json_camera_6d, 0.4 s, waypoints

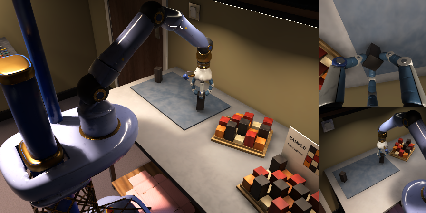R 206 -62 1338, 3 82 56, 15 -56 81, 37, tips 0 -25 145, 24 12 146, -25 12 146. Base. Camera 817, -2 -82 -57
{"arm": {"position": [0.206, -0.062, 1.338], "rotation": [-0.988, -0.066, 0.141, 0.154, -0.562, 0.813], "gripper": 0.037, "thumb": [0.000, -0.025, 0.145], "index": [0.024, 0.012, 0.146], "middle": [-0.025, 0.012, 0.146]}, "base": [0.000, 0.000, 0.000]}

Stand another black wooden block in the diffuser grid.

{"arm": {"position": [0.250, -0.083, 1.275], "rotation": [-0.959, -0.143, 0.243, 0.281, -0.553, 0.784], "gripper": 0.022, "thumb": [0.000, -0.018, 0.143], "index": [0.011, 0.006, 0.141], "middle": [-0.011, 0.007, 0.141]}, "base": [0.000, 0.000, 0.000]}
